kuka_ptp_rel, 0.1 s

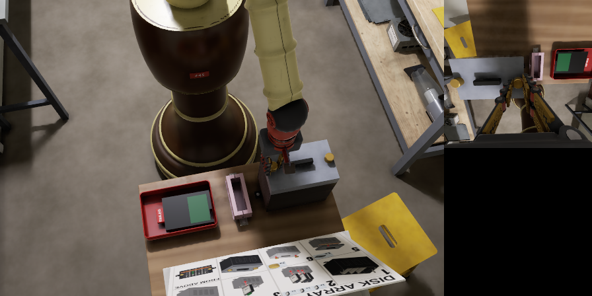R joints -17 21 37 89 0 33 -167, 564 159 230, -1 -1 -100, 6 -100 1, 23. Torso joints 363. Base. Camera 978 -26 1260, -42 5 -90, 15 99 -2

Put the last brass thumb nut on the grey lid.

PTP_REL {A1 -0.07, A2 0.18, A3 0.08, A4 -0.07, A5 0.00, A6 -0.18, A7 0.08}
GRIP(12.0)
